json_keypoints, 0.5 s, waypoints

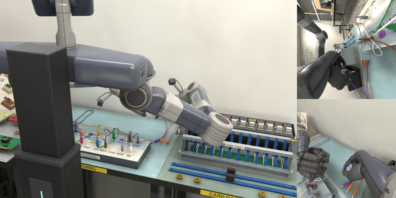R 477 -174 133, -30 58 -76, 91 41 -5, 0, tips 15 38 124, 17 57 125, 7 45 63, -10 43 56, -22 42 51. L 446 -118 141, 49 -57 -66, 75 66 -1, 6, tips 17 -32 106, 18 -63 108, 7 -44 75, -10 -40 66, -21 -39 59. Base. Camera -829 -551 787, 88 28 -39, 31 -95 1
{"right": {"points": [513.3, -243.9, 223.4, 468.0, -178.3, 133.2, 486.2, -170.1, 132.1], "thumb": [15.1, 37.7, 123.6], "index": [17.1, 57.3, 125.1], "middle": [6.6, 44.7, 63.0], "ring": [-10.1, 43.4, 55.6], "little": [-21.9, 41.6, 51.1]}, "left": {"points": [387.7, -49.6, 220.6, 455.7, -109.5, 141.0, 436.3, -126.3, 141.3], "thumb": [17.3, -32.5, 106.3], "index": [17.7, -62.8, 107.7], "middle": [6.6, -43.6, 74.6], "ring": [-9.6, -40.0, 66.1], "little": [-21.0, -39.0, 59.4]}, "base": [0.0, 0.0, 0.000]}

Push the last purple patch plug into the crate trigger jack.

{"right": {"points": [517.1, -311.0, 281.9, 473.7, -262.9, 180.4, 491.3, -253.4, 179.4], "thumb": [18.5, 64.1, 112.0], "index": [20.9, 30.0, 111.6], "middle": [6.6, 44.1, 63.4], "ring": [-10.0, 43.0, 55.5], "little": [-21.2, 40.8, 51.9]}, "left": {"points": [400.8, -98.3, 220.6, 458.9, -125.4, 118.4, 444.0, -146.5, 118.8], "thumb": [17.2, -32.0, 106.4], "index": [18.2, -62.9, 107.3], "middle": [6.6, -43.7, 74.8], "ring": [-9.7, -40.6, 65.3], "little": [-20.7, -39.1, 59.5]}}
